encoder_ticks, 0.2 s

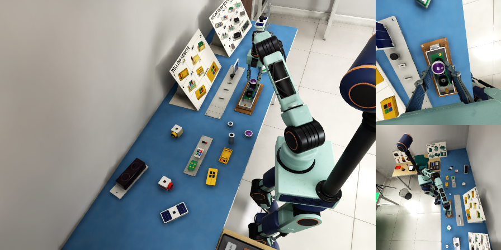R joints 60 59 -25 68 25 59 16, 212 -603 898, 0 -1 -100, -97 23 -1, 39. Torso joints 397. Base. Camera 265 686 2036, 18 -61 -77, -98 -19 -8
2727,2716,1760,2818,2338,2714,2232,39,397,0,0,2048

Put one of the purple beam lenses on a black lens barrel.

2728,2720,1761,2817,2339,2711,2232,29,397,0,0,2048
